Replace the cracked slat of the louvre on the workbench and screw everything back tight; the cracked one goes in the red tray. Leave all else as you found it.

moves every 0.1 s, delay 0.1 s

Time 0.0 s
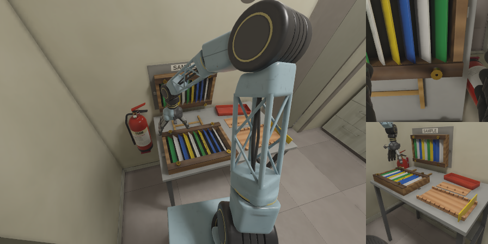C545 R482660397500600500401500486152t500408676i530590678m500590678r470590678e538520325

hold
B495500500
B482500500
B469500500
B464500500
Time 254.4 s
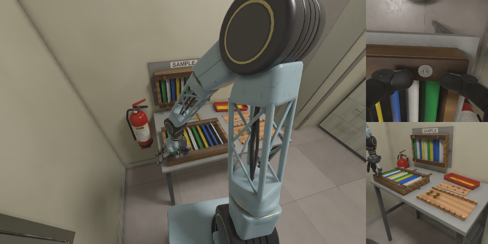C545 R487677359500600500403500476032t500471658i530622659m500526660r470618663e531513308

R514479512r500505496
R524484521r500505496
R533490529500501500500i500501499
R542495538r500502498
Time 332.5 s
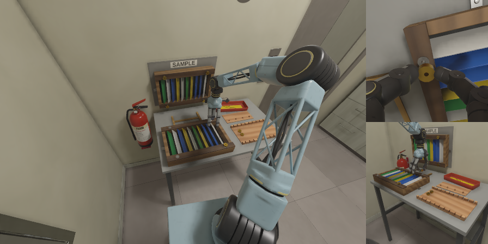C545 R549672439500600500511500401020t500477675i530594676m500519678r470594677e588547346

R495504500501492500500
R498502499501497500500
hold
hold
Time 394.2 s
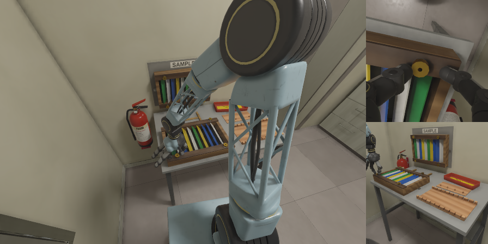C545 R485677356500600500408500460040t500465677i530625657m500528678r470624657e529512307

R485501482t500504499
R478501492t500505499
R476501502t500506499
R477500515t500506499
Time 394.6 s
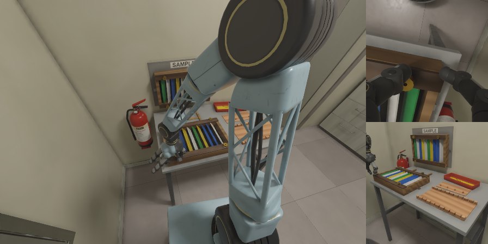C545 R479678350501600500408501461037t500468676i530625657m500528678r470624657e525513307

R484500524t500504500
R497500526t500501500
R507501523t500499500
R515501515t500498500
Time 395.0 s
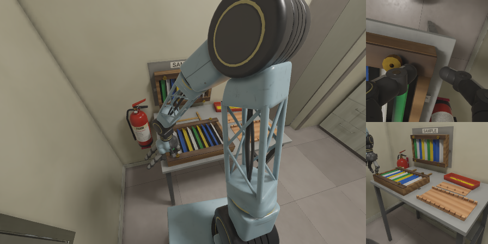C545 R476678358500600500408500460033t500473675i530625657m500528678r470624657e525515312

R520500507t500497501
R522500495t500496501
R521500487t500495501
R520501487t500496501
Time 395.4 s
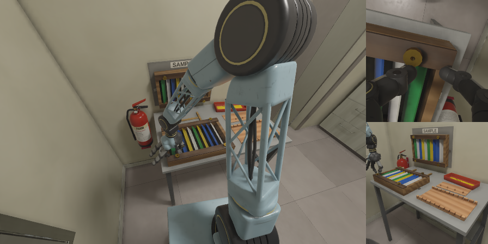C545 R484678360500600500408500460037t500468676i530625657m500528678r470624657e528514310

R515500495t500499500
R509500501
Rt500501500
hold
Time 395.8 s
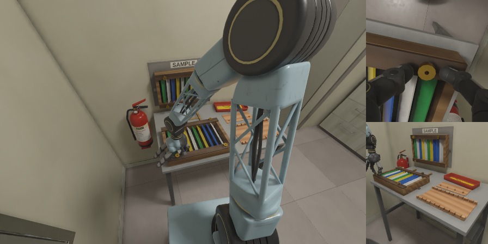C545 R488678359500600500408500460038t500468676i530625657m500528678r470624657e530513309

hold
hold
R494500498t500501500
R490500495
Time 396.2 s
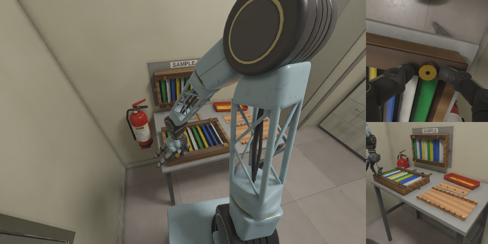C545 R488678359500600500408500460037t500469676i530625657m500528678r470624657e530513309

R491500487
R496500480
R492500477t500503499
R485501482t500505499
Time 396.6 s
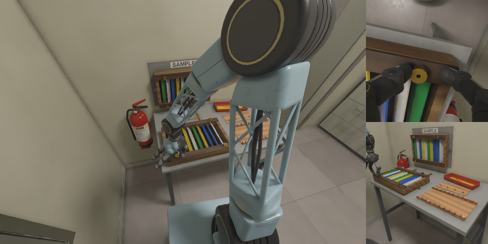C545 R485678353500600500408500460040t500465677i530625657m500528678r470624657e528512306

R479501493t500506499
R476501503
R479501515t500505499
R485500524
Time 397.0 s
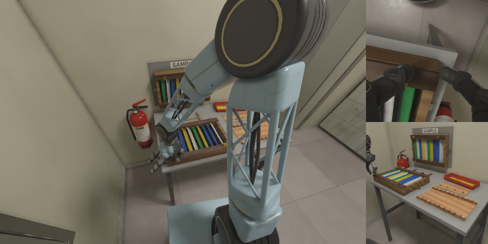C545 R477678351501600500408501461035t500471676i530625657m500528678r470624657e525513308

R497500526
R506500525t500498500
R516501518t500497501
R522500509
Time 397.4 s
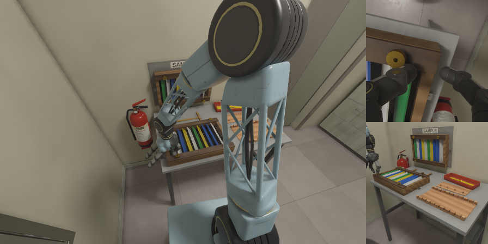C545 R477678361500600500408500460033t500472675i530625657m500528678r470624657e526515313

R524499495
R522499487t500498500
R518500488
R513499495
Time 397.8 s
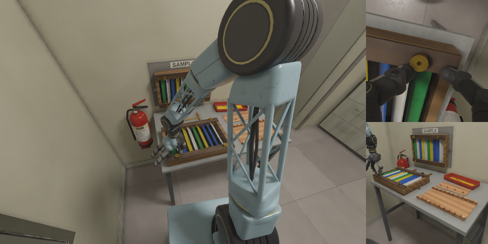C545 R486678359500600500408500460037t500469676i530625657m500528678r470624657e530513309

hold
hold
hold
R499502500500498500500t500502500m500498500
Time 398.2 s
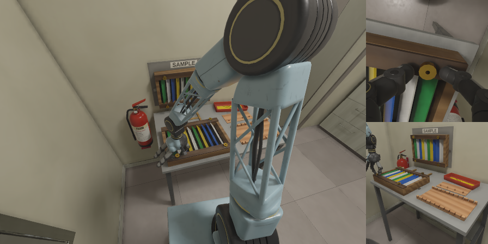C545 R488678359500600500408500460036t500469676i530625657m500528678r470624657e530513309

R499504500500496500500t500505500m500494500
R499504500500496500500
Rt500505500m500494500
Rt500505500m500494500
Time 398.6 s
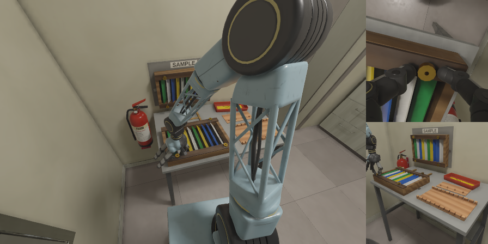C545 R487679359500600500410500456028t500473676i530625657m500524678r470624657e530514310

Rt500505500m500494500
Rt500505500m500499500
R500500500500502500500t500510496i500498501m500483493r500497502
R500500500500510500500t500521491i500495504m500467483r500493506
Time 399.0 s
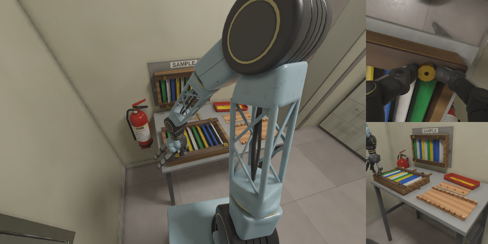C545 R487679359500600500410500457021t500476676i530624658m500521679r470624658e530514310

R500500500500520500500t500529485i500492507m500454473r500493506
R500499500500526500500i500492506m500456474r500492506
R500499500500527500500t500529486i500492506m500456474r500492506
R500499500500526500500i500492506r500492506
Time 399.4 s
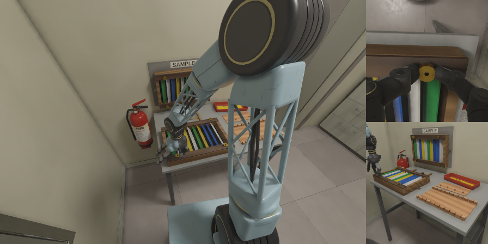C545 R487679359500600500401500487018t500478675i530615665m500519678r470615665e528513309

R500499500500525500500i500492505r500492505
R500499500500516500500i500492505r500492505
Ri500492505r500492505
R500499500500501500500i500492505r500492505
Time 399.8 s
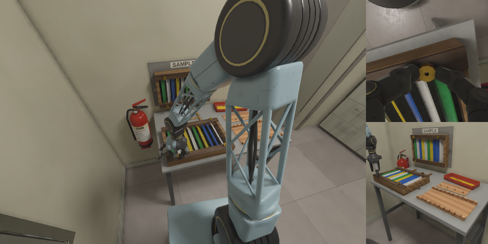C545 R487679359500600500401500510018t500478675i530606671m500519678r470605671e526513308

Ri500492504r500492504
hold
R499499500500507499500
R499499500500520499500i500496502r500496501
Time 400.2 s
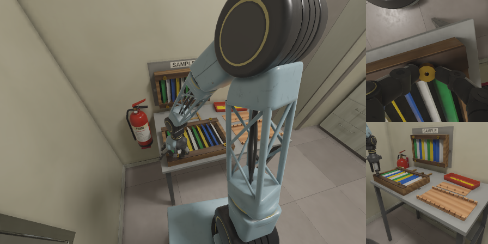C545 R487679359500600500401500514018t500478675i530598675m500519678r470597675e526513308

R500499500500530500500
R500499500500535500500
R500499500500536500500
R499499500500535500500
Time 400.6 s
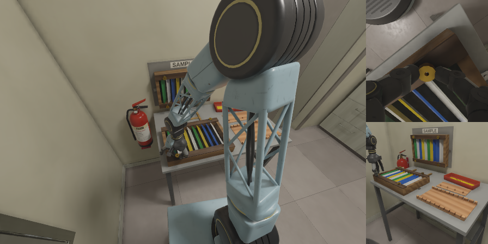C545 R487679359500600500420500560018t500478675i530595677m500519677r470594676e523513306

R500499500500527500500
R500499500500515500500
hold
hold
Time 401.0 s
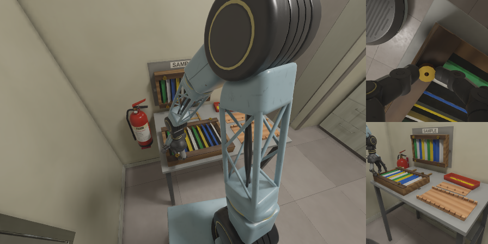C545 R487679359500600500433500575018t500478675i530595677m500519678r470594676e522513305

R499499500500513500500
R499499500500527500500
R499499500500535500500
R500499500500535500500
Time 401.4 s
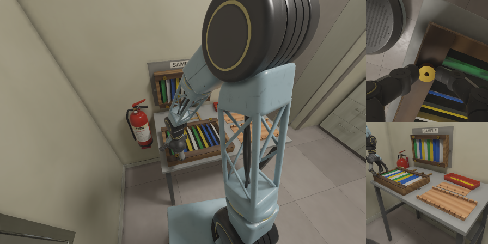C545 R487679359500600500463500593018t500478675i530595677m500519677r470594676e520513304

R500499500499535500500
R499499500499533500500
R499499500500522500500
hold
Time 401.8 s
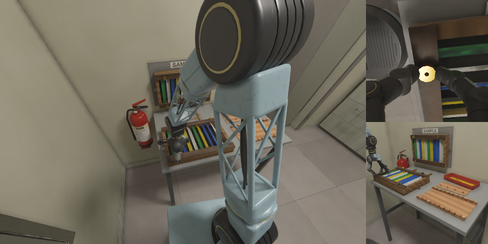C545 R487679359500600500498500600018t500478675i530595677m500519678r470594676e517513303

R499499500500502500500
hold
hold
R499499500500511500500
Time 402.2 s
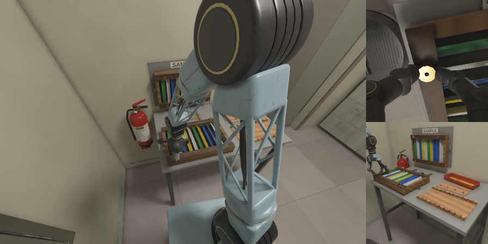C545 R487679359500600500500500600018t500478675i530595677m500519678r470594676e517513303

R499499500500521500500
R499499500500527500500
R499499500500526500500
R499499500500518500500
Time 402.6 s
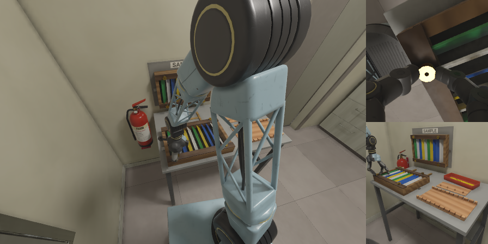C545 R487679359500600500531500595018t500478675i530595677m500519678r470594676e515513302

hold
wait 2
R499498500t500515494m500476490
Rt500499500m500499500
Rm500501500
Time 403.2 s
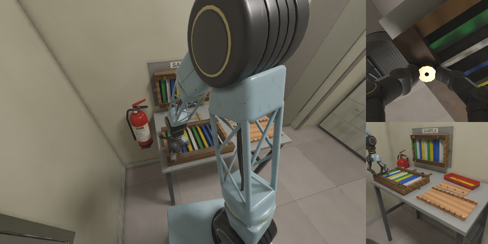C545 R487679359500600500537500593019t500478675i530595677m500520678r470594676e515513301

hold
R500499500t500500499
R500498500t500499500i500502499m500500499r500502499
R500496500t500495500i500505497m500505499r500506498
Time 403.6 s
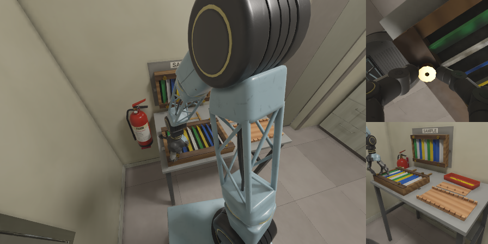C545 R487679359500600500537500593024t500475675i530595677m500522678r470594676e515513301

R500493500t500491500i500517491m500508499r500518491
R501491500i500520488m500508500r500518490
R501492500t500496500m500504500r500516490
R500495500i500513490m500501501r500515489
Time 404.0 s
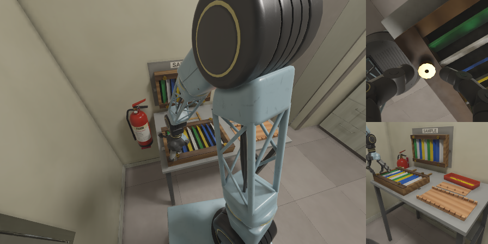C545 R487676359500600500537500593039t500468675i530613666m500530678r470612667e517512299

R500498500i500511492
Rr500508493
Ri500505496
hold
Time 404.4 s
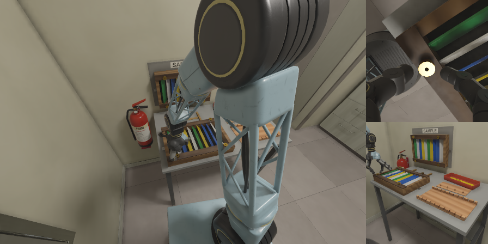C545 R487675359500600500537500593039t500468675i530623658m500530678r470623658e517512298

R500499500t500496501m500504500
R500497500t500494501m500506500
R500491500r500501500
R500484499
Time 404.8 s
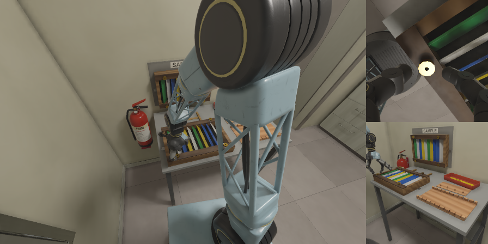C545 R487674359500600500537500593047t500464676i530625657m500534678r470625657e518511297

R500476499
R500469500
R500465501
R500465500
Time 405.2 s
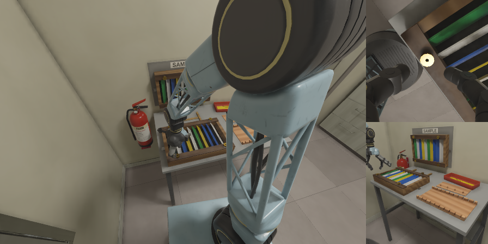C545 R487662359500600501537500593050t500462676i530625657m500536678r470625657e524508289

R500471500
R500480500
R500488500
R500495500
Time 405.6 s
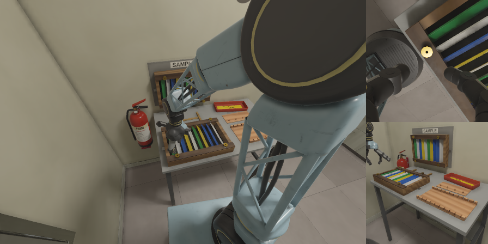C545 R487653359500600500537500593050t500462676i530625657m500536678r470625657e528506283

hold
hold
hold
hold
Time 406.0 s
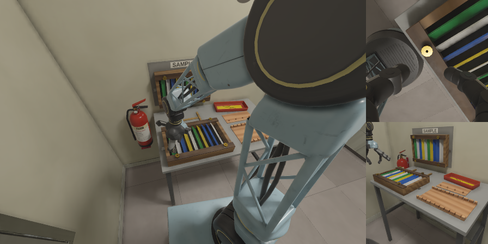C545 R487653359500600500537500593050t500462676i530625657m500536678r470625657e529506283

hold
hold
hold
hold
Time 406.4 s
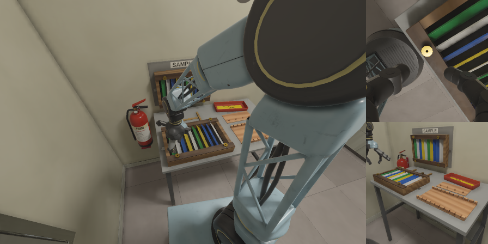C545 R487653359500600500537500593050t500462676i530625657m500536678r470625657e528506283

hold
hold
hold
hold
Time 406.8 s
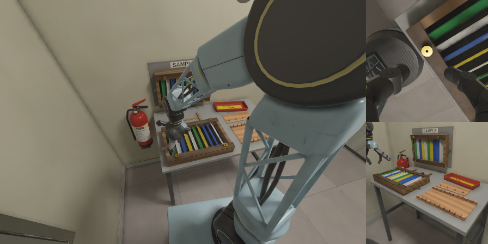C545 R487653359500600500537500593050t500462676i530625657m500536678r470625657e528506283

done
